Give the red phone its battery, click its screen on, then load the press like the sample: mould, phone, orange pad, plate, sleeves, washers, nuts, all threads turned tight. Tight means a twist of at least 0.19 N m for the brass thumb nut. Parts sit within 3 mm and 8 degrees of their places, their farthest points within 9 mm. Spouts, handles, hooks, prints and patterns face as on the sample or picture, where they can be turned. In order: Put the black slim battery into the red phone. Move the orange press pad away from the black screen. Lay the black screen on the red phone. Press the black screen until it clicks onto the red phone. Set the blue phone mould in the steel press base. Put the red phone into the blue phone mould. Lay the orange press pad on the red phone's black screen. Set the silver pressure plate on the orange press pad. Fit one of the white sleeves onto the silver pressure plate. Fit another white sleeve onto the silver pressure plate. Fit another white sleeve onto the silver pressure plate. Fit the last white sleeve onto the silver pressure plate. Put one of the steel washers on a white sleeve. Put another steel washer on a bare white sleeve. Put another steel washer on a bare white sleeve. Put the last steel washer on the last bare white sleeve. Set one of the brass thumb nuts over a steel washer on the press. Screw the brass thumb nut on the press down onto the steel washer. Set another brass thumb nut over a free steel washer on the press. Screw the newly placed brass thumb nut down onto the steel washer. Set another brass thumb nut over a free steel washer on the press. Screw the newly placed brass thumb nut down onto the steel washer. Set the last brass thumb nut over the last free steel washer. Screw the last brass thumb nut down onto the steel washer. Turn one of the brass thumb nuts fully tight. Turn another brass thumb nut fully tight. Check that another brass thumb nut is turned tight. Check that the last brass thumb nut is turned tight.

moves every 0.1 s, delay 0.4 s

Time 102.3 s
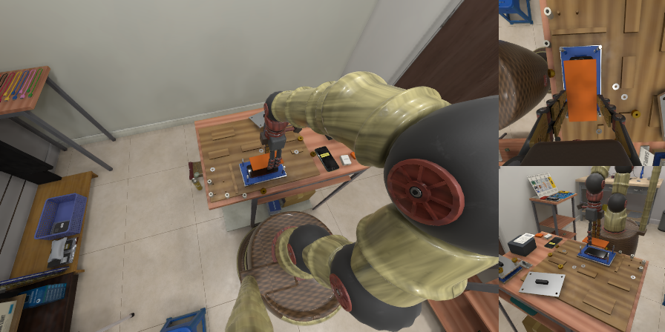C562 R520661345501600500474500596063e542530263

hold
hold
hold
hold
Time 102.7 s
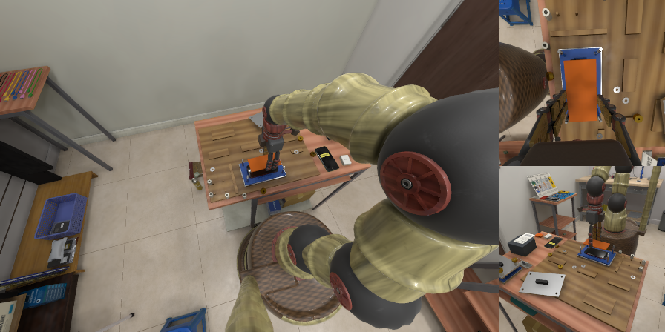C562 R519663344500600500474500597063e541531264

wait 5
R499504499
R498511499
R498522499
R499529499
R500526499
R501517498501500501510
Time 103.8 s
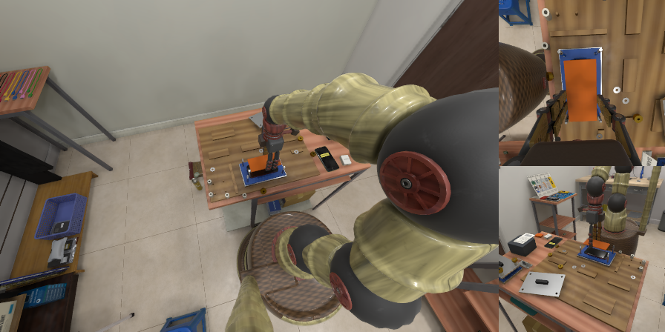C562 R519664345500600500474500597063e541531265

R501507499
R501501498500500500500
hold
hold
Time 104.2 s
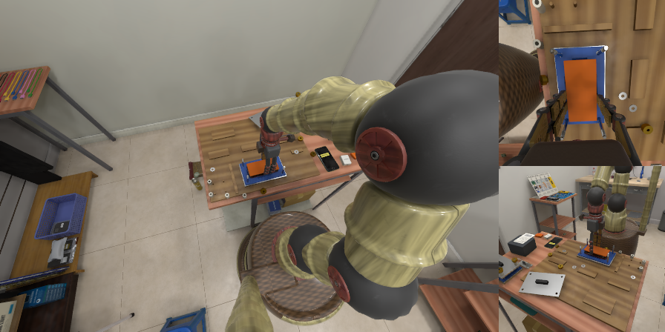C562 R518675344500600499474501596063e539533272

hold
hold
hold
R501491500
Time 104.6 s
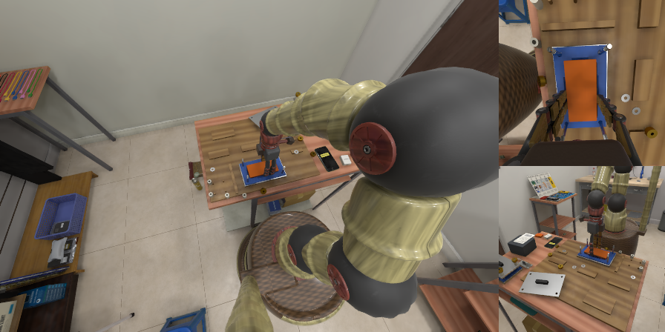C562 R518677344500600500474500596067e539533274

R502483502500500500460
R502472509500499500460
R503467518499498500460
R504472534498497500500
